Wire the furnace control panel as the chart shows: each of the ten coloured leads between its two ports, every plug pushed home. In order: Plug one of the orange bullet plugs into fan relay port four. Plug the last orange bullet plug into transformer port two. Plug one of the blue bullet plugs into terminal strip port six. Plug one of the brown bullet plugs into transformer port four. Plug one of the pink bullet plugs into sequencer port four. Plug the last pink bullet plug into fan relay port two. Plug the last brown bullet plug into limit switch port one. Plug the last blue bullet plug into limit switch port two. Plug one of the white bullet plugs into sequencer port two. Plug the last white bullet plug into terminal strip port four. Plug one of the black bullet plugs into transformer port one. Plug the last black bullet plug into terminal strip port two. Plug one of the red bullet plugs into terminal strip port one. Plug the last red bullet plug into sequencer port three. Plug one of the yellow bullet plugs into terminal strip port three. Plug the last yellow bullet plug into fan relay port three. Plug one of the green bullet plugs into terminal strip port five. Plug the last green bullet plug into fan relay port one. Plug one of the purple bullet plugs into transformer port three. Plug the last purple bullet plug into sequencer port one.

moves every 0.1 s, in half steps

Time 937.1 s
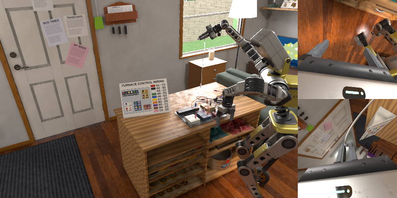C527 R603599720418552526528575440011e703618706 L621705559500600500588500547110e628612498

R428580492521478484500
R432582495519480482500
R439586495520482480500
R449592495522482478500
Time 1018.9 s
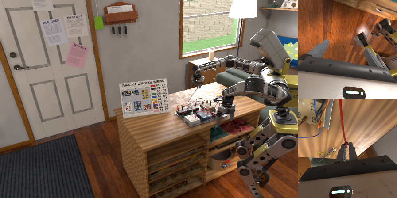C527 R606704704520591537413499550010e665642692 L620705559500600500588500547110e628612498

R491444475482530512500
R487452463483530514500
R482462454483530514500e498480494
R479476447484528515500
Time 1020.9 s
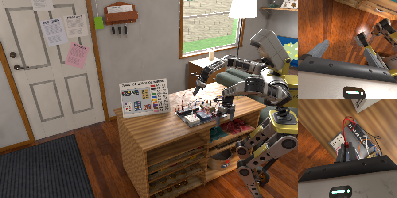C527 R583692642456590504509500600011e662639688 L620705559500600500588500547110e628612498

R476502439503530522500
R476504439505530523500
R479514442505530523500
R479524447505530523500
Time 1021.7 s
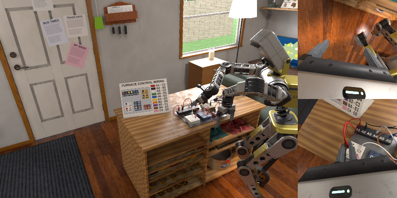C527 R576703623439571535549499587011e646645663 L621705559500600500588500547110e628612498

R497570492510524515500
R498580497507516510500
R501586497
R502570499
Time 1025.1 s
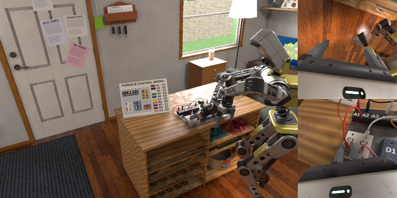C527 R575732621438563547560500580020e645665649 L620705559500600500588500547110e628612498

R503490498499500498500
R515460490498498497500
R520428487497502495500
R517410493492512488500e493446514
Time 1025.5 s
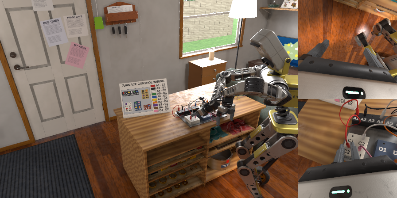C527 R578722619440566546561500579020e645661652 L621705559500600500588500547110e628612498

R510402501486518483500e493442512
R506398506483520482500e495442511
R508400516483522482500
R513404530483522482500
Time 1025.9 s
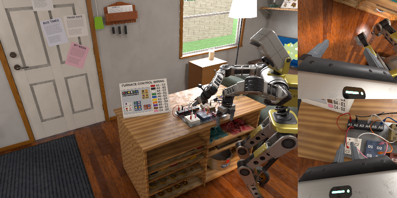C527 R580700622457578545572500569020e644648655 L620705559500600500588500547110e628611499

R518422548482522483510
R527454573483522485500
R536482591481522486500e529488577
R539494599481522486500
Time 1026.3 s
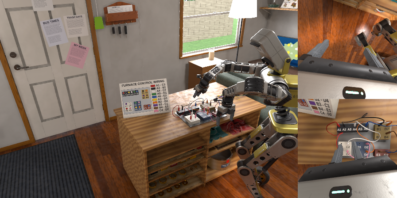C527 R586691638473588539583500557030e648643668 L620705559500600500588500547110e628612499

R540496596481522486500
R537498593482520488500
R531500576485514491500
R516500539492508496500
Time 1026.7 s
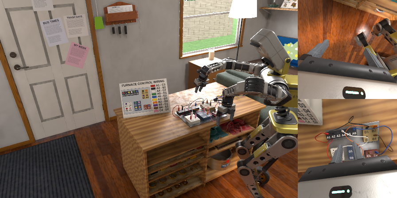C527 R593691656484594530589500546030e657644684 L621705559500600500588500547110e628612498

R504500509
hold
hold
B500500497
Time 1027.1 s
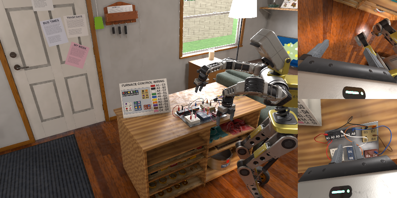C527 R594691656485594531589499545030e658645684 L620705559500600500588500547110e628612498

B500500485
B500500467
R501500504 B500500451
L499500503 B500500444
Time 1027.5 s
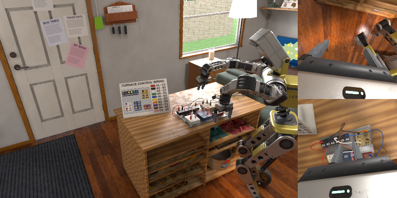C527 R602691669488594532594499535030e667645689 L619705570500600500593500537110e621612506

R501500502 B500500445
B500500454
B500500470
hold
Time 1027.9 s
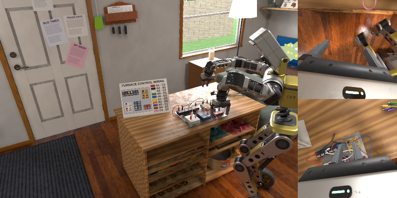C527 R614691682492594533597500524030e682645694 L618705581500600500597500526110e612612520

R498500497 L501500497
hold
hold
hold
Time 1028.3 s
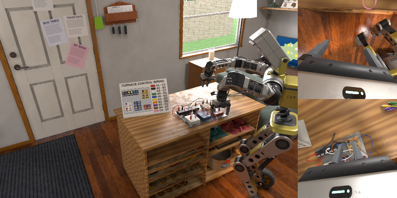C527 R613691681492594533597499524030e682645694 L618705580500600500597500526110e612612520

R514500514485506503528
R529500529471514507500
R534502537465518509500
R533502536465518509500
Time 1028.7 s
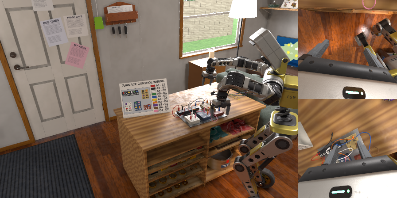C527 R619691687490598515599508514058e690647700 L618705581500600500597500526110e612612520

R533500536467518508500
R536500536468520507500
R536502536468522507500
R533502536469524508500
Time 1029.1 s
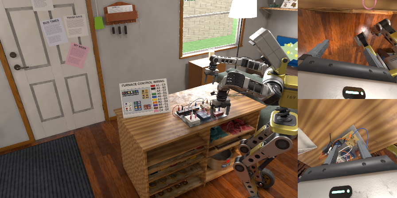C527 R626691695485599493599515495058e703651706 L618705581500600500597500526110e612612520

R533502536471524507500
R536500536473524506500
R536500536473526506500
R536502536473528506500
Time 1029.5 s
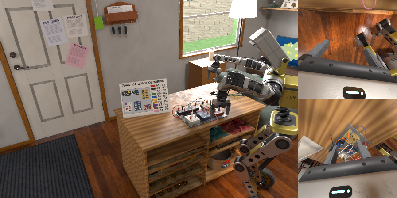C527 R633691703477594476595516473058e715653709 L618705581500600500597500526110e612612520

R537502538474530505500e558500507
R535500539477532505500
R535500539477532505500
R537502538479532504500
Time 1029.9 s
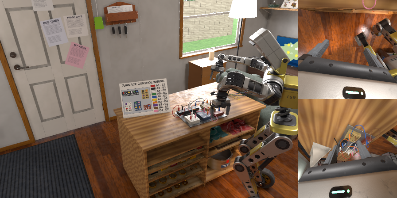C527 R641691711467588466585513449058e727654711 L618705581500600500597500526110e612612519

R538502540482532505500
R538500540482532505500
R538500540482534505500
R539502541483536504500
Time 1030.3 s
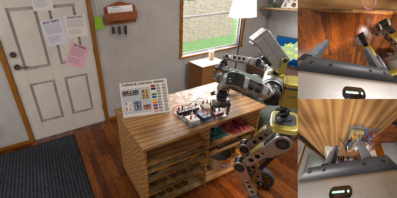C527 R649691720455582465569507428058e738654710 L618705581500600500597500526110e612612519

R541508540486536504500
R541516540489536505500
R537528538489536505500
R532540534491538504500
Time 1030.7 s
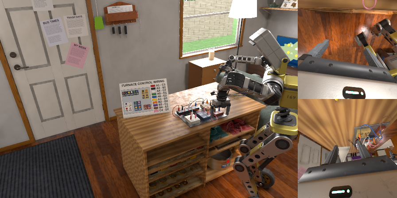C527 R658696728443577472547502412058e750652708 L618705581500600500597500526110e612612519

R525552527492538503500
R520560520493538504500
R514566514494538506500
R509572511497538507500
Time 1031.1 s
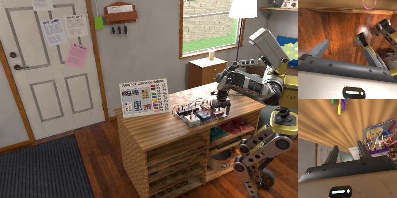C527 R662709733434574486520498402058e757650705 L618705581500600500597500526110e612612519

R508578509499538506500
R508582509502536506500
R507574507503530505500
R504562502503522505500
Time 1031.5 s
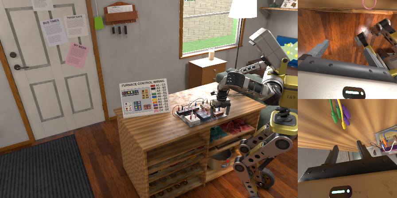C527 R663726734430571503495499400058e759651705 L618705581500600500597500526110e612612520

R501542502502512503500
R500526500
R501514502
hold
